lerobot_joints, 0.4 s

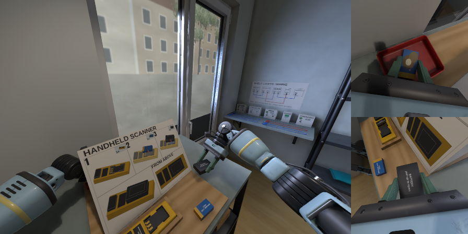R joints 100 29 -48 45 -84 103 -89, 633 -256 88, -16 63 -76, 97 24 -1, 55. L joints 94 32 -61 68 49 -59 -155, 757 256 36, 63 -10 -77, -15 -99 0, 39. Torso joints 377. Base. Camera 216 -20 501, 92 -21 -33, -22 -98 0
{"right_j1.pos": 100.5, "right_j2.pos": 29.4, "right_j3.pos": -47.5, "right_j4.pos": 44.9, "right_j5.pos": -83.8, "right_j6.pos": 102.9, "right_j7.pos": -89.3, "right_grip.pos": 50, "left_j1.pos": 94.4, "left_j2.pos": 31.8, "left_j3.pos": -60.7, "left_j4.pos": 68.4, "left_j5.pos": 49.2, "left_j6.pos": -59.0, "left_j7.pos": -154.8, "left_grip.pos": 36, "t1.pos": 377.1, "forward.pos": 0.0, "left.pos": 0.0, "turn_left.pos": 0.0}

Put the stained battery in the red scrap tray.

{"right_j1.pos": 100.5, "right_j2.pos": 29.3, "right_j3.pos": -47.5, "right_j4.pos": 44.9, "right_j5.pos": -83.8, "right_j6.pos": 102.9, "right_j7.pos": -89.3, "right_grip.pos": 41, "left_j1.pos": 94.0, "left_j2.pos": 31.6, "left_j3.pos": -60.8, "left_j4.pos": 67.9, "left_j5.pos": 48.6, "left_j6.pos": -58.4, "left_j7.pos": -154.4, "left_grip.pos": 50, "t1.pos": 377.2, "forward.pos": 0.1, "left.pos": 0.0, "turn_left.pos": 0.0}
